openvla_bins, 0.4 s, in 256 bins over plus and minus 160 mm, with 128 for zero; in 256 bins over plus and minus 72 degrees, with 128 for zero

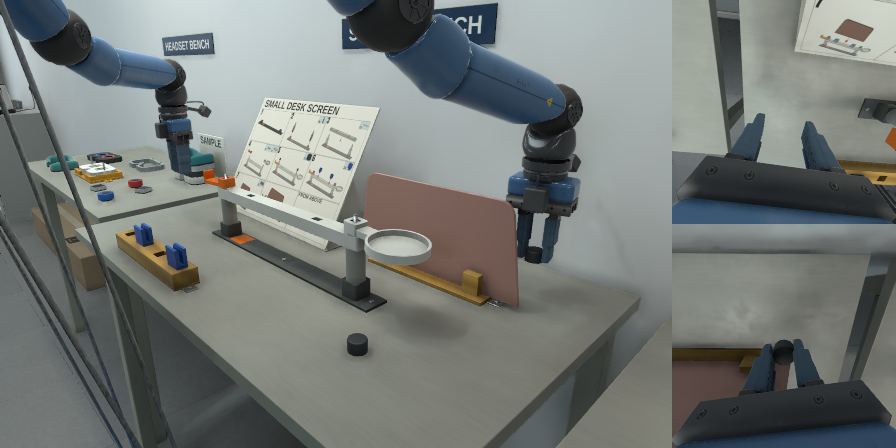R 323 44 774, 2 94 33, 80 19 -58, 28. L -396 -146 1219, 2 94 33, 60 25 -76, 53. Base. Camera 387, -2 -94 -33

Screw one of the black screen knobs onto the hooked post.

119 111 137 127 106 120 48 128 128 128 128 128 128 143 128 128 128
